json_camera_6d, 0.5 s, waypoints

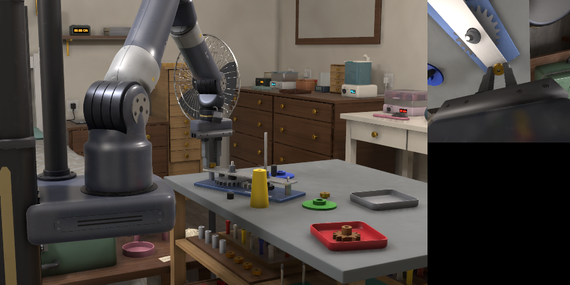R -6 56 1743, 1 99 16, -88 8 -47, 23. Base. Camera 389, -1 -99 -16
{"arm": {"position": [-0.006, 0.056, 1.743], "rotation": [0.481, 0.134, -0.866, -0.877, 0.082, -0.474], "gripper": 0.023}, "base": [0.000, 0.000, 0.000]}

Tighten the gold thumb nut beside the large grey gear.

{"arm": {"position": [-0.006, 0.056, 1.743], "rotation": [-0.217, 0.154, -0.964, -0.976, -0.025, 0.216], "gripper": 0.000}, "base": [0.000, 0.000, 0.000]}
